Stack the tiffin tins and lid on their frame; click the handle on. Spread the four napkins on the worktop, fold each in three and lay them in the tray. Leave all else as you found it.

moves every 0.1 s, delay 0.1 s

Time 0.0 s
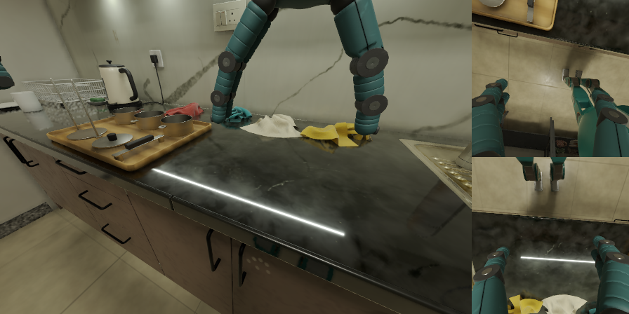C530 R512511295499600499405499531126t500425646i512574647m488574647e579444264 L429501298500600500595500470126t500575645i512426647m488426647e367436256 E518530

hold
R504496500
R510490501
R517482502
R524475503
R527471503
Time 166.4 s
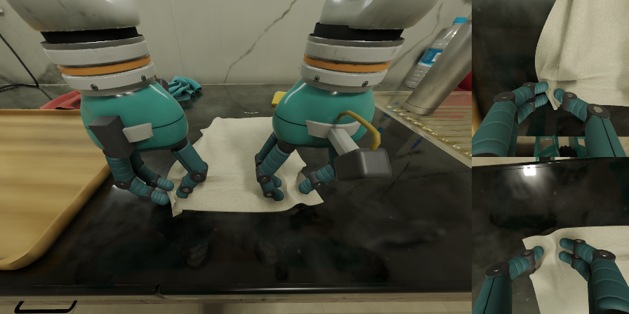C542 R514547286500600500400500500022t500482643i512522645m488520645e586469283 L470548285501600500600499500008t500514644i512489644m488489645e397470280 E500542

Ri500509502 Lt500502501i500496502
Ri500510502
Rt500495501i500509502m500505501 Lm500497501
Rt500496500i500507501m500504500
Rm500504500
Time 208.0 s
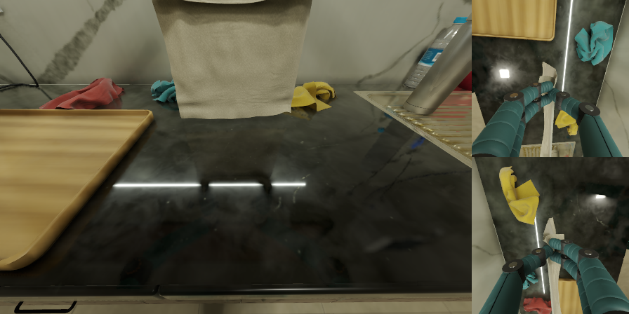C542 R520488339500600508500508400000t500496645i512506647m488505646e575442284 L465489339500600509500491600000t500505645i512496647m488496647e411443283 E500542

hold
hold
hold
hold
hold
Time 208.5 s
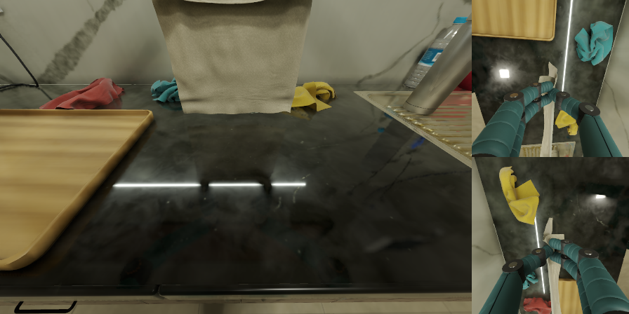C542 R520488339500600508500508400000t500496645i512506647m488505646e575442284 L465489339500600509500491600000t500505645i512496647m488496647e411443283 E500542

hold
hold
hold
hold
hold
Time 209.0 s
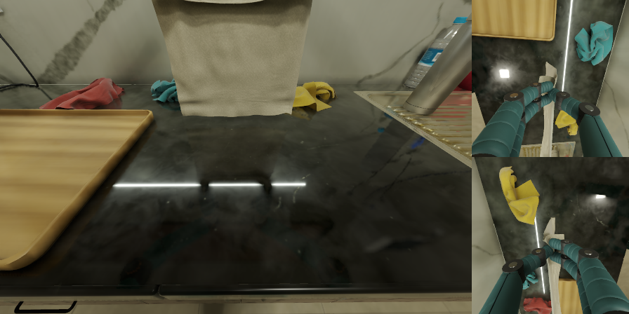C542 R520488339500600508500508400000t500496645i512506647m488505646e575442284 L465489339500600509500491600000t500505645i512496647m488496647e411443283 E500542

R500504504 L500503504
R499507508 L500507507
R499512508 L500512507
R499515505501500499500 L500515504
R500521496 L501520495500501500500
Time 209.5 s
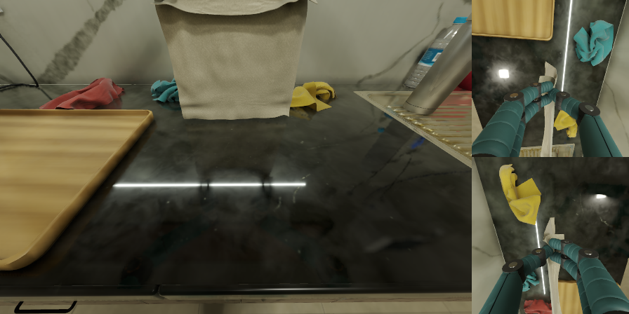C542 R520492342500600508500508400000t500496645i512506647m488505646e573444285 L464493342500600509500491600000t500505645i512496647m488496647e412444284 E500542

R500525487 L501524486
R500526481 L500526480
R500525478499500501500 L499526478
R500525477 L499525477499500500500e486507496
R500525477499500500500 L500525477498500500500e488506496
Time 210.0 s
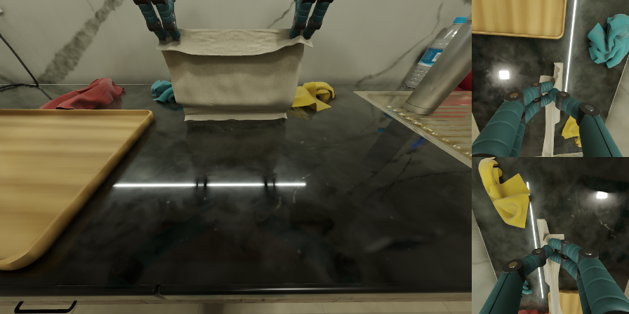C542 R520505333500600509500509400000t500496645i512506647m488505646e579450284 L465507333500600509501491600000t500505645i512496647m488496647e406450283 E500542

R500525477 L500525477
R500525477499500500500e510508497 L499525477
R500526477498500500500e509508497 L499525477499499500500
R500525477 L499524477498499500500
R500525478499500500500 L500525477
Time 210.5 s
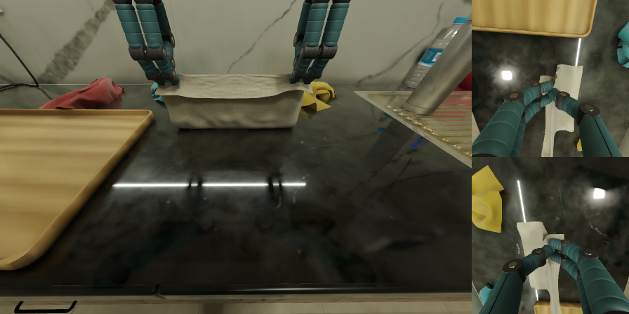C542 R520520320500600507500507400000t500496645i512506647m488505646e586456283 L465521320500600507500493600000t500505645i512496647m488496647e400454281 E500542

R500525478 L500525477
R501525477499500500500 L500524477499500500500
R500525477498500500500 L499524477498500500500
R500525477 L499525477
R500524476498500500500 L499524476498500500500
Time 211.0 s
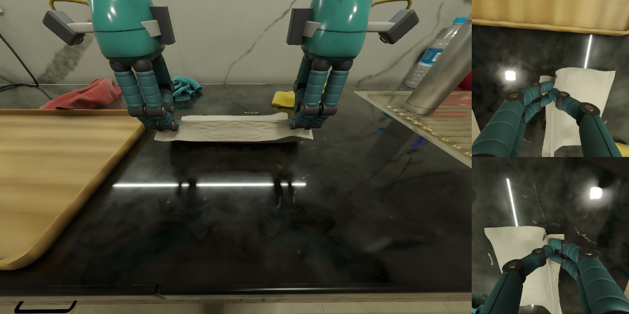C542 R520533307500600505500505400000t500496645i512506647m488505646e589463281 L465534307500600504500496600000t500505645i512496647m488496647e396461280 E500542

R500522474498500500500 L500521474498500500500
R500519473497500500500 L500519474497500500500
R501515476497500500500 L499515476497500500500
R500513480497500500500 L499512480497500500500
R500509485e501503499 L499509484
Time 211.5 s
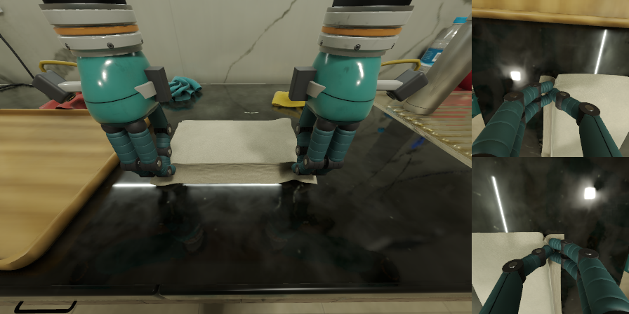C542 R520544293500600500500500400000t500496645i512506647m488505646e591469280 L465545293500600500500500600000t500505645i512496647m488496647e394467278 E500542

R500506489e501501500 L500506489
R501503495499500500500e501500500 L500503495499500500500
R501502498
hold
hold
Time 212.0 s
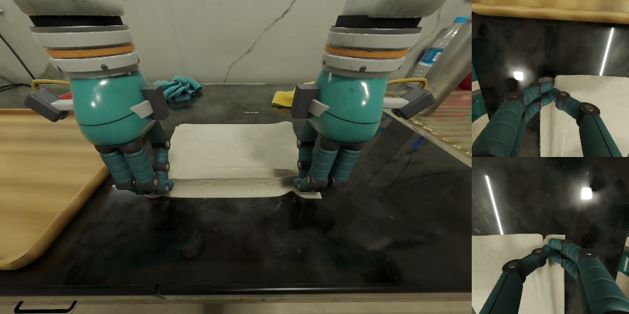C542 R520546289500600499500499400000t500496645i512506647m488505646e592470280 L465547289500600498500502600000t500505645i512496647m488496647e393470278 E500542

Rt500521488i500483492 Lt500480489
R500500499t500512493i500491495m500492496 L500500499t500489493i500509495m500508495
R500500498t500494498i500506499m500507499 L500500498t500506499i500493499m500493499
R500500498t500482500i500516500m500516500 L499500497t500517501i500482500m500482500
R500500498t500479501i500518501m500518501 Lt500520501i500480500m500480500
R500500498t500484501i500514501 L500500498t500515501i500485501m500485501
R500500498t500494500i500506500 L501500498t500506500i500493500m500493500
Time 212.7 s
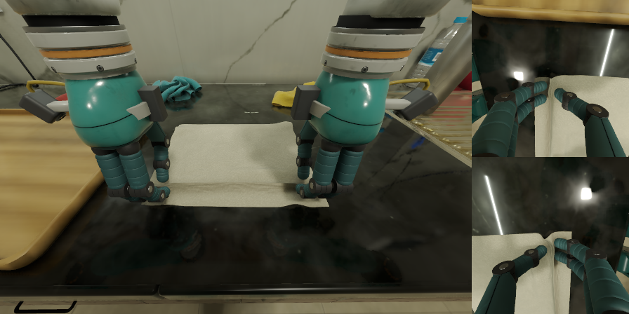C542 R520546289500600498500498400018t500482645i512517646m488517646e592470280 L464547288500600498500502600018t500518645i512483646m488483646e393470278 E500542

R500500497t500499500m500502500 L501500498i500498500m500498500
R500500497 L500500497
R500500498
R500501498 L500500498t500499500
R500501498 L500501497t500494498i500504499m500504499
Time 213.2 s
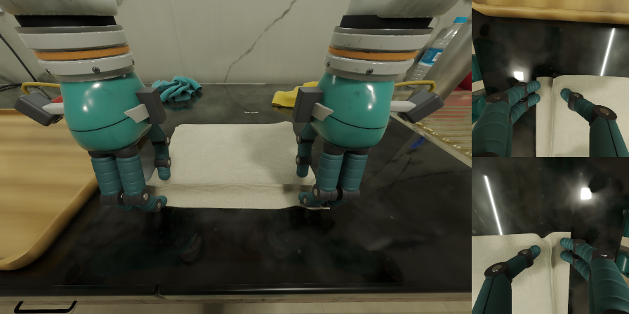C542 R520546287500600498500498400030t500476645i512523646m488523646e592471280 L465547287500600498500502600031t500525645i512477646m488477646e393470278 E500542

R500501497 L500501497t500490497i500507498m500508498
R500501497 L500501498t500489497i500508498m500509498
R500501498 L500500498t500494499i500505499m500505499
R500500498 L500500498t500508503i500495502m500494502
R500501498 L500501498t500510503
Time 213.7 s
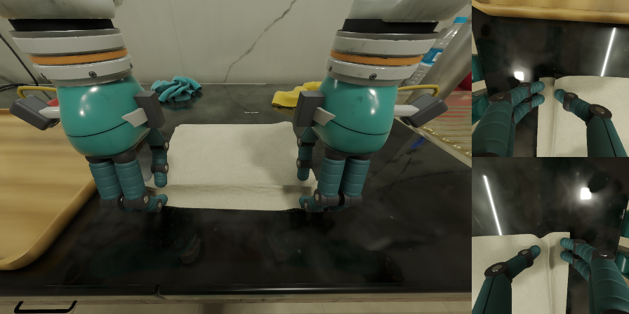C542 R520547286500600499500499400030t500476645i512523646m488523646e592471280 L465547286500600498500502600013t500514642i512484644m488484645e393470278 E500542

R500501498 L500501498
R500501497 L500501498
Lm500499500
L500500499
hold
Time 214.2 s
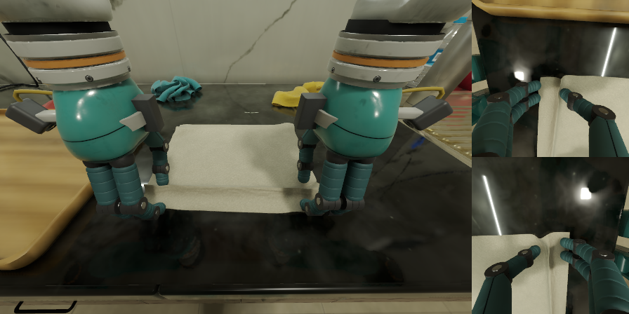C542 R520547285500600499500499400030t500476645i512523646m488523646e592471279 L465548285500600498500502600029t500524645i512478647m488477647e393470278 E500542

hold
R500496500 L500496500t500501500
R500491500 L500490500
R500485501 L500484501
R500482503 L500482503
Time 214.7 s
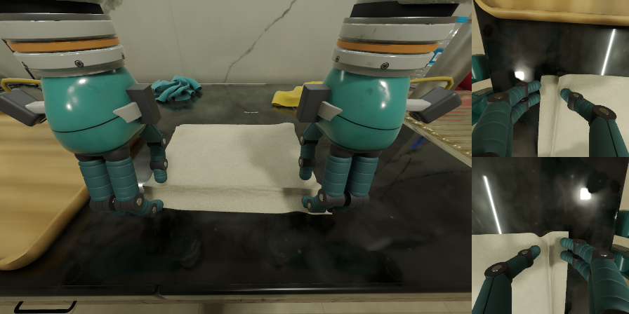C542 R520545285500600498500498400030t500476645i512523646m488523646e592470279 L465545284500600498500502600030t500524645i512478647m488477647e392469278 E500542

R500482511 L499483511
R502486519 L498486520t500499500
R502490526 L498490526
R502492530501500500500 L499492530501500500500
R502494531 L499493532
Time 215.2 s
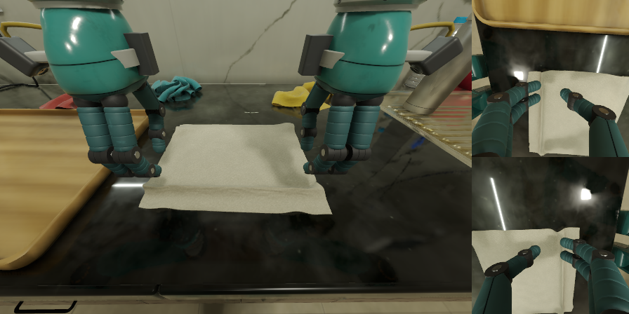C542 R521536294500600499500499400030t500476645i512523646m488523646e593465280 L464537294500600498500502600030t500524645i512477647m488477647e392464278 E500542

R502494531 L499493532
R502494531 L498493532501500499500
R502494530 L498493530
R502495526 L499494527
R502496522501499501500 L499495522
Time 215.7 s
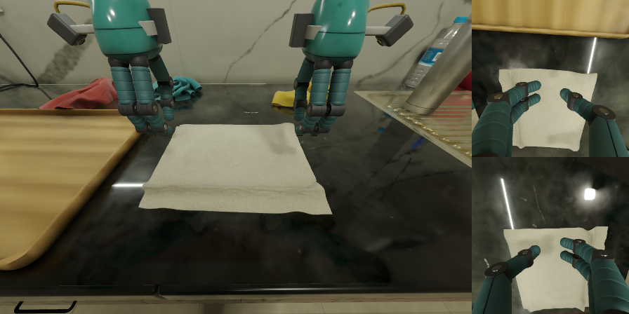C542 R522533311500600499500499400030t500476645i512523646m488523646e589464281 L463533311501600499500501600029t500524645i512477647m488477647e395463279 E500542

R501497516 L499496516
R501498511 L500497511
R500499506 L500499506
hold
hold
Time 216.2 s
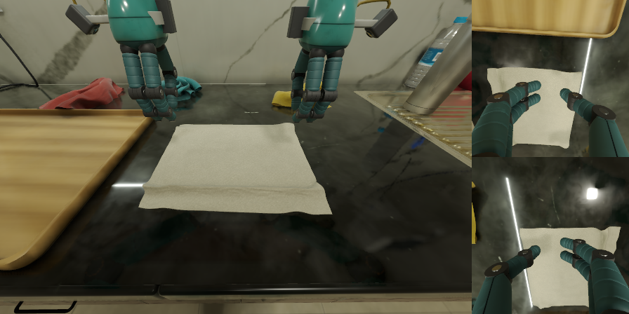C542 R522532318499600500501500400030t500476645i512523646m488523646e587464282 L462531318501600499500501600029t500524645i512477647m488477647e398463281 E500542

hold
hold
hold
L499501501
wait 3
R500515504t500503500i500499500m500499500e496504502 L501515504i500501500m500501500e505504502
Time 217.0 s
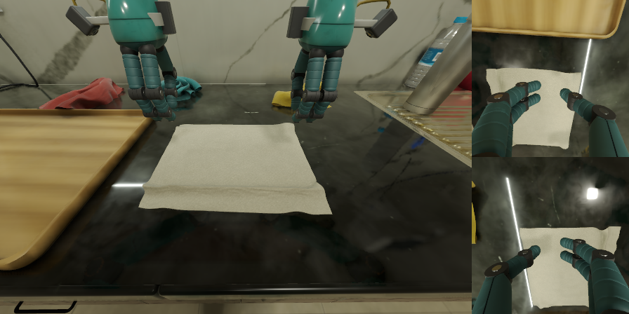C542 R522532318499600500501500400030t500476645i512523646m488523646e587464282 L462532318501600500500500600029t500524645i512477647m488477647e398463281 E500542

R499529508500501499500t500508498i500495499m500495499 L503530509
R499534509t500503499i500498500m500498500 L503536510
R499530508t500498500i500500501m500500501 L502533510
R500518505500500500500i500502501m500502501 L502519506501500500500
Ri500501500m500501500 L501506501
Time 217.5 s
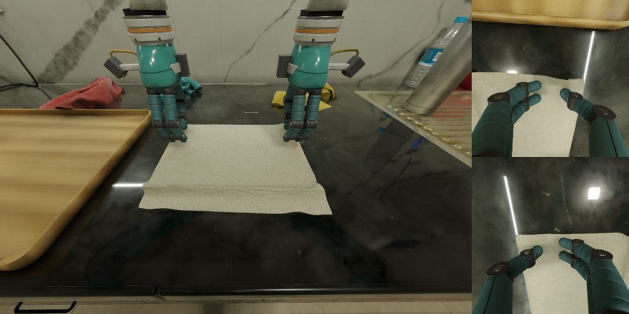C542 R522546321500600499500499400026t500479645i512521647m488521647e584470283 L463547322500600499500501600029t500524645i512478647m488478647e402470282 E500542

hold
hold
R500501500 L500500500
hold
hold
L500501500
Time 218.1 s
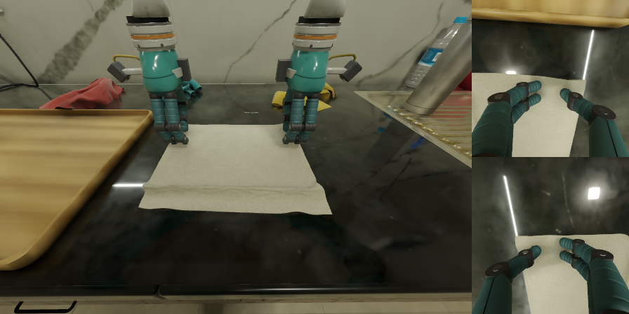C542 R522547322500600500500500400028t500477645i512522646m488522646e583471284 L463547322500600500500500600029t500524645i512478647m488478647e402471283 E500542

R500502500 L500502500
R500503500 L500503500
R500504500 L500504500
R500504500 Lt500499500i500499500
hold
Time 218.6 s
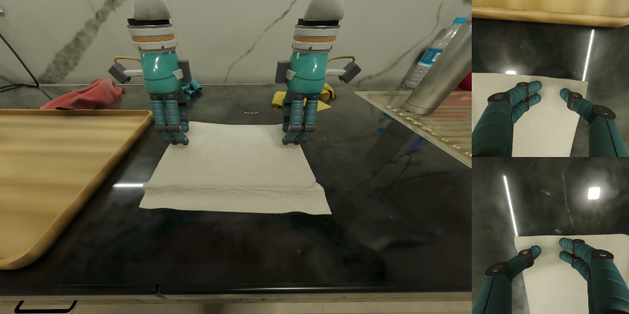C542 R522547322500600500500500400028t500477645i512521646m488521646e583472284 L463548323500600500500500600028t500524645i512479646m488478647e403471283 E500542

Ri500501501m500501501
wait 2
Rm500502501 Li500498501
Ri500502501
Rt500500501
Rm500502502
Rt500504501i500496501m500497501 Lt500495500i500503501m500505500
R500503498t500505500m500496500 L499503499i500504501
R500503497t500506500i500495500m500495500 L499503497
R501503497t500506499i500495500m500495500 L499503497t500496500i500504500m500505500
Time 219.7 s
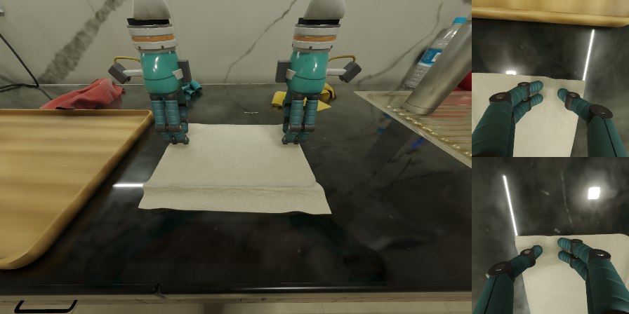C542 R522547321500600500500500400022t500480646i512518647m488519646e583472284 L463548322500600500500500600020t500519645i512482646m488482646e402471283 E500542

R501503497t500506499i500495500m500495500 L499503498t500496500i500504500m500505500
Rt500506500i500495500m500495500 L499502498t500496500i500504500
R501503498t500505500i500496500m500496500 L500503497t500496500m500505500
R500503497t500505500i500496500m500496500 L500503497t500496500i500504500m500505500
R500503496t500505500i500496500m500496500 L499503497t500496501i500503501
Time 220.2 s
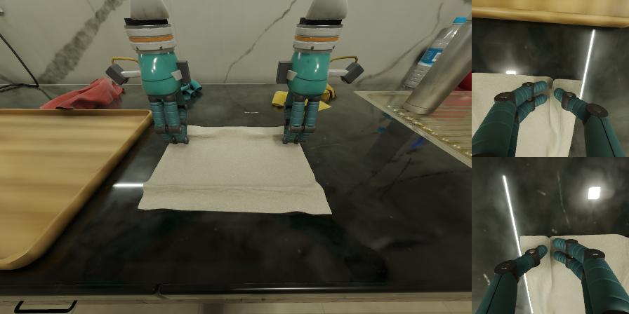C542 R522547320500600500500500400009t500487646i512512646m488512646e584471283 L463548321500600500500500600010t500514645i512487646m488487646e402471282 E500542

R501503496t500505500i500496501m500496501 L499503497t500496501i500503501m500504501
R501503497t500505500i500496501m500496501 L499503497t500496500i500503500m500504500
R500504497t500506500i500495500m500496500 L499504497t500495500i500504500m500505500
R500504496t500506500i500494500m500495500 L499504497t500495500i500504500m500506500
Rt500507499i500494500m500494500 L499504496t500500499i500504500
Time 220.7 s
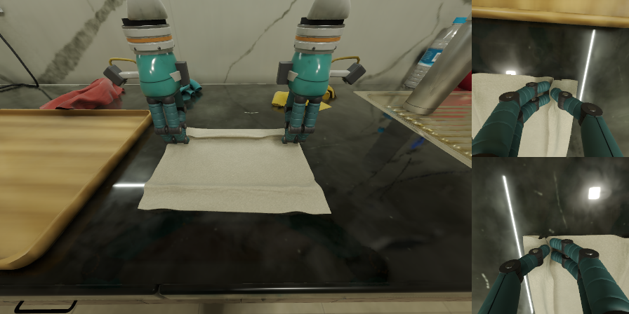C542 R522547319500600500500500400000t500491647i512507647m488507647e585471283 L463548320500600501500499600000t500509646i512492646m488493647e401471282 E500542

R501505496t500503498i500494499m500493499 Lt500500499i500505500m500507499
R501505496t500510496i500494497m500494497 L499504498i500506500m500505499
R500504497t500519491i500488494m500488494 Li500505500
Rt500527487i500483491m500483491 Li500501499
Rt500527485i500482490m500482490 Lt500489496i500506497m500508496
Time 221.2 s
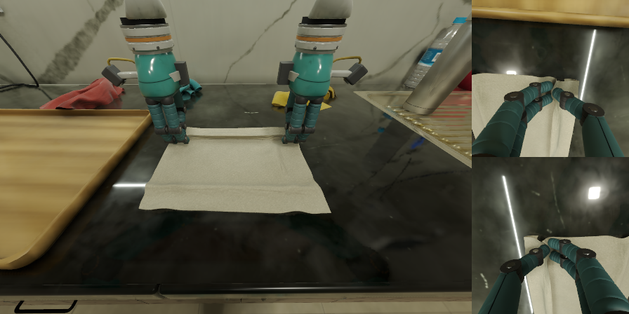C542 R522547318500600500500500400000t500491647i512504647m488505647e585471283 L463548319500600500500500600000t500512646i512496647m488497647e401471282 E500542

L499503500t500482491i500512493m500514492
Lt500477488i500517491m500518490
Rm500482491
Li500516492
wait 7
R501499499 L499498500
R501494499 L499493500
R501486500 L499486501500500501500
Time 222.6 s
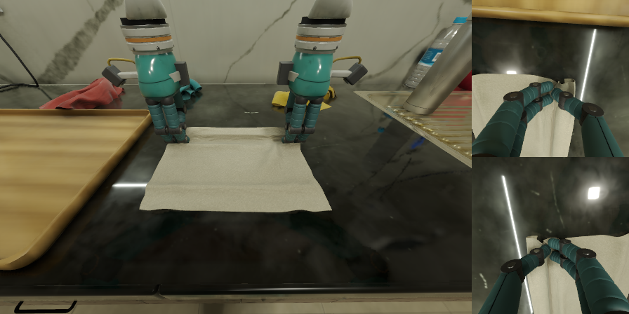C542 R522546318500600500500500400000t500492647i512504647m488505647e585471283 L464548318500600500500500600000t500510645i512497646m488498647e401471282 E500542

R500480501 L499481501
R500476501 L499476500
R500473501 L499473501
R500471501 L500471501
R500470501 L500471501
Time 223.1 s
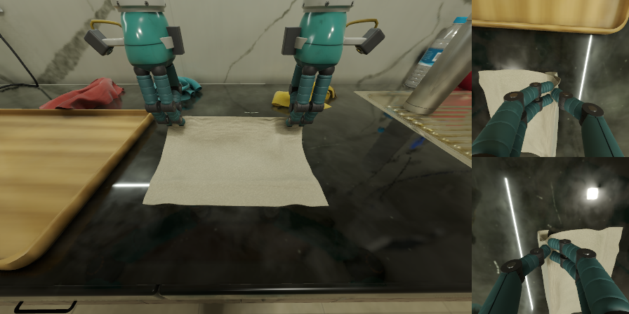C542 R522535318500600500500500400000t500492647i512504647m488505647e586465283 L463536319500600500500500600000t500510645i512497646m488498647e400464282 E500542

R500471501 L500471501
R500471502 L500472501
R500475501499500500500 L500475501
R500479501e499487499 L500479501
R500485501e499489499 L500485501
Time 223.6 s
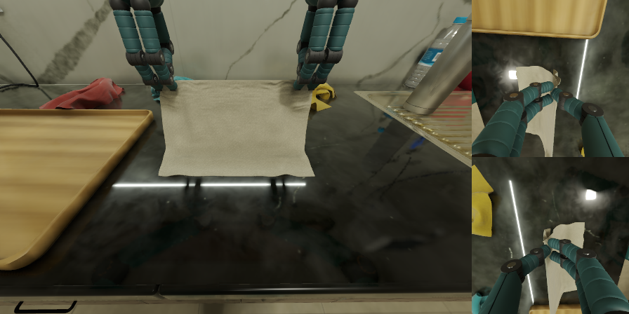C542 R521519319500600499500499400000t500492647i512504647m488505647e586458283 L464520320500600500500500600000t500510645i512497646m488498647e400456281 E500542

R500490501 L500490500
R500496500 L500495500
hold
R501500500
hold
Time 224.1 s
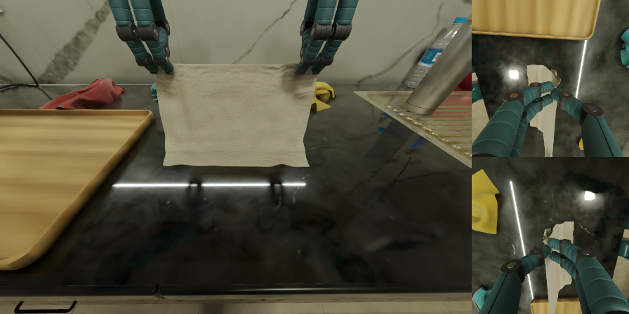C542 R521514319500600499500499400000t500492647i512504647m488505647e586454282 L464515320500600500500500600000t500509645i512497646m488498647e400454281 E500542

hold
hold
hold
hold
hold
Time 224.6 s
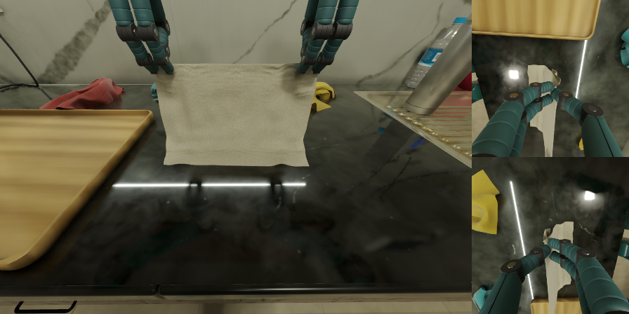C542 R521514319500600499500499400000t500492647i512504647m488505647e586454282 L464515320500600500500500600000t500509645i512497646m488498647e400454281 E500542

hold
hold
R500504501 L499503502
R500507503 L499507503
R500510505 L500511505
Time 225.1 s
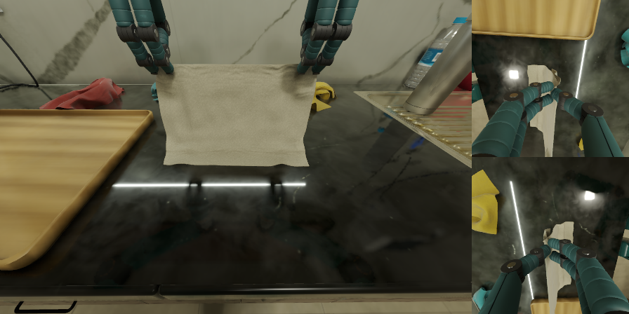C542 R521514319500600499500499400000t500492647i512504647m488505647e586455282 L464515320500600500500500600000t500509645i512497646m488498647e400454281 E500542

R500513506 L500513507
R500517506501500500500 L500516509
R500519506 L500519508
R501518499502500500500 L500518501501500500500
R500516491503500500500 L500515492503500500500
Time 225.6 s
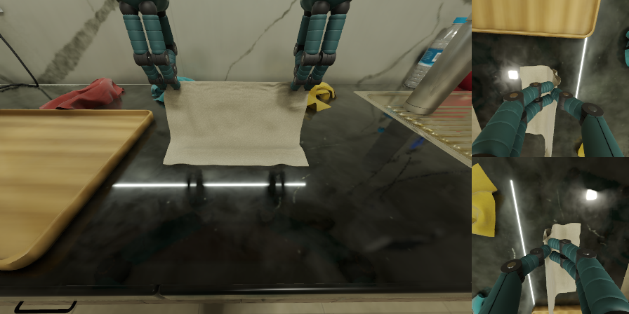C542 R521522322500600500500500400000t500492647i512504647m488505647e585459283 L464523324500600500500500600000t500509645i512497646m488498647e402459282 E500542

R500514484504500500500 L499513484504500500500
R500513481505500500500 L499513481504500500500
R500514481505500500500 L499514481504500500500
R501515482504500501500 L499516482504500500500
R501515483504500500500e508503497 L500515482504500500500
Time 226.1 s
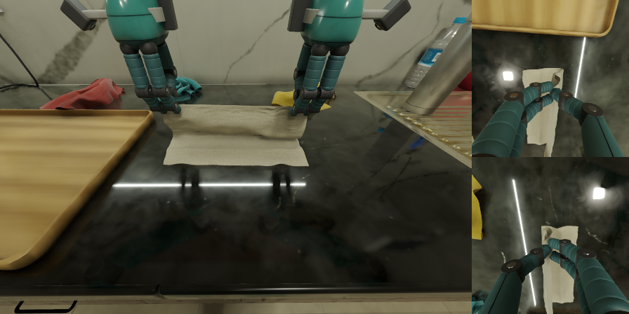C542 R521530314500600508500508400000t500492647i512504647m488505647e589463281 L464531316500600507500493600000t500509645i512497646m488498647e397462280 E500542

R500516483504500500500 L500515482505500500500
R500516484504500500500 L499517484504500500500e494505497
R500517486503500500500 L499517486503500500500e496505497
R500516489502500500500 L499516488502500500500e497507498
R501514491502500500500 L500514491502500500500
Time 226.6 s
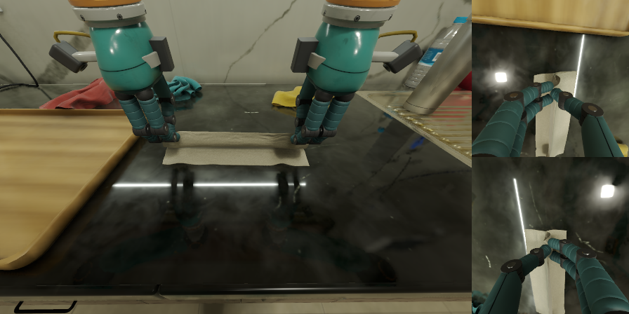C542 R521539306500599515500515401000t500492647i512504647m488505647e593466280 L464540307499599515501485599000t500509645i512497646m488498647e394465278 E500542

R501510494 L500510494
R500507495501500500500 L500506496
L499504497
hold
hold
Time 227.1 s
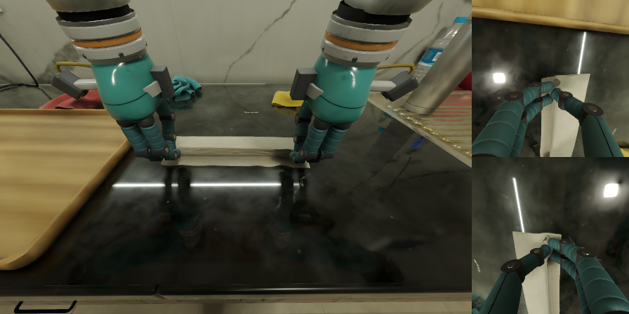C542 R521544302500598517500517402000t500492647i512504647m488505647e593469279 L464545304499599517501483599000t500509645i512497646m488498647e393468278 E500542

hold
R501501499 L500500499501499500500
R501501498501500500500 L500501498
R500502496502500500500 L500502496502500500500
R500502495502500500500 L500502495503500499500
R500502495502500500500 L499502494503500499500
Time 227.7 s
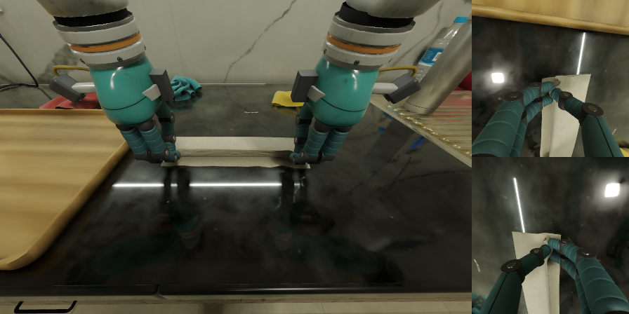C542 R521544302500598518500518402000t500492647i512504647m488505647e593469279 L464545303499598518500482598000t500509645i512497646m488498647e393468278 E500542

R500502495502500500500 L499502494502499500500
R501502496502500500500 L499501496502499500500
R501501497 L500501497
hold
hold
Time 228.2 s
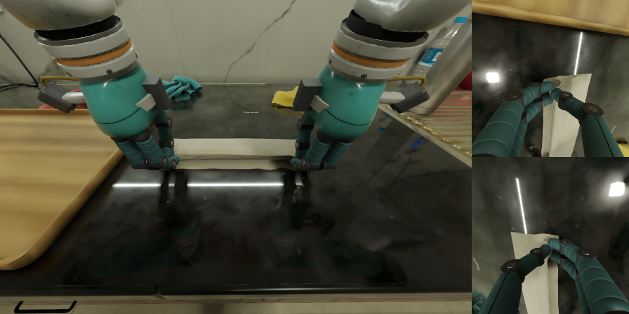C542 R521545299500597522500522403000t500492647i512504647m488505647e594470279 L464546301500597523499477597000t500509645i512497646m488498647e392469277 E500542

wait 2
R500500499t500522488i500485492m500485492 L499500499t500482490i500512493m500514492
R500500498t500507494i500498496m500498496 L499500498t500494496i500500498m500501497
R500500497t500491498i500512499m500512499 L499500497t500508499i500486500m500485499
R500499497t500484499i500517500m500516500 L500499497t500514501i500482501m500481500
R500499498t500482501i500519501m500517501 L500499497t500516502i500481502m500480501
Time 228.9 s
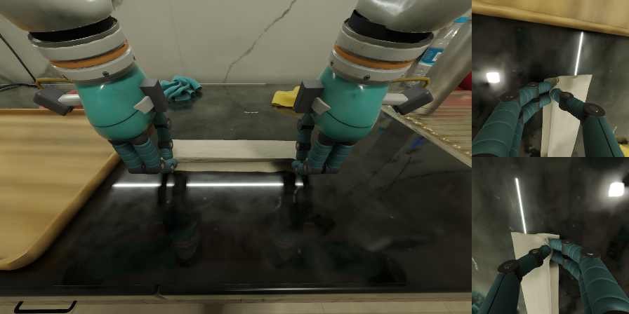C542 R521545298500598522500522402000t500492645i512506645m488507646e594470279 L463546300500597523499477597000t500509644i512494645m488495646e392469277 E500542

R500499498t500490501i500511501m500510501 L501499497t500509501i500490501m500489501
R500499497i500504500m500504500 Lt500503500i500497500m500496500
R500499497 L500499498
R500499497t500501500 L500499497
L500499497
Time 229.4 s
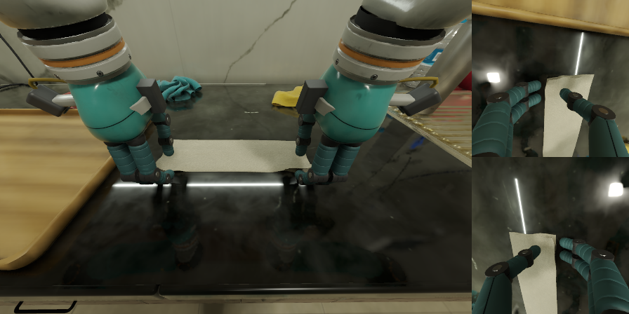C542 R522545297500598522500522402029t500476646i512522646m488522646e594470279 L463545298500597523499477597029t500523645i512478647m488478646e391469277 E500542

R500500499
hold
hold
R500496500 L500496500
R500491500 L500492500
R499486500 L501487500
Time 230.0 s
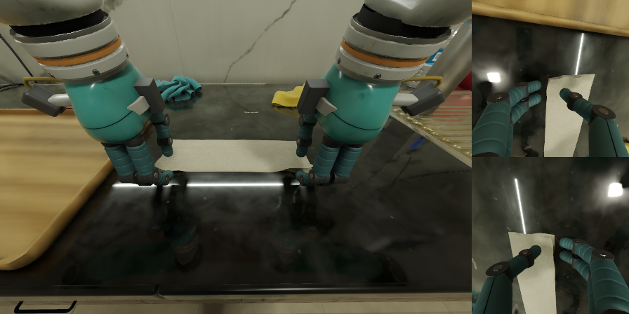C542 R522544296500598522500522402028t500477646i512522646m488522646e594470279 L463545297500597523499477597029t500523645i512478647m488478646e391469277 E500542

R499484501499500500500 L501484501
R500484505496500499500 L501483505496500500500
R501486510493501499500 L500486510492501501500
R500487512491501500500 L500487513491501501500
R500488513490500500500 L500488513491500500500
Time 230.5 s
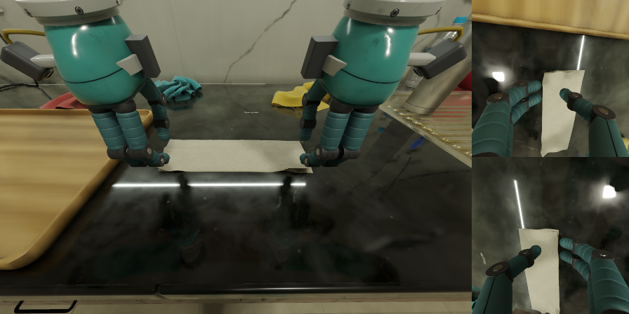C542 R521536298501599517500517401028t500477646i512522646m488522646e594464279 L464537300500599517500483599029t500523645i512478647m488478646e391464277 E500542

R500490512491500500500 L501490511491500500500
R500492509493500500500 L501492509493500500500e506493503
R500494506495500500500 L500494507495500500500
R500495504497500500500 L500495505496500500500
R500498502498500500500
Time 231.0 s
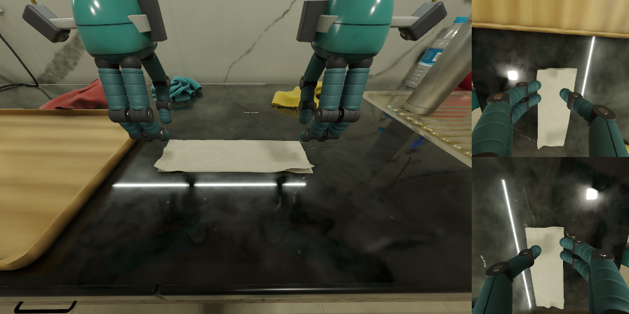C542 R522531303501600502500502400028t500477646i512522646m488522646e592462280 L464532305500600502500498600029t500523645i512478647m488478646e394460279 E500542

hold
hold
hold
R499501501500502500500t500496500i500504500m500504500 L500500500500502500500t500504500i500496500m500496500
R499501501500504500500 L500501501500504500500
